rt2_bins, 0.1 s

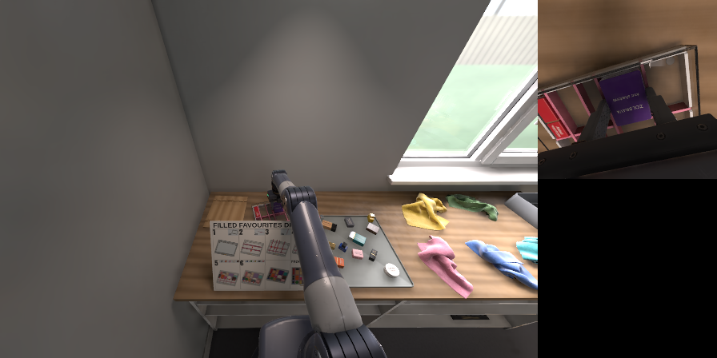R 723 95 35, 1 1 -100, 24 -97 -1, 53. Base. Camera 27 153 825, 77 -1 -64, -1 -100 0

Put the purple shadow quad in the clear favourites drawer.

0 128 128 127 128 128 128 97 128 128 128
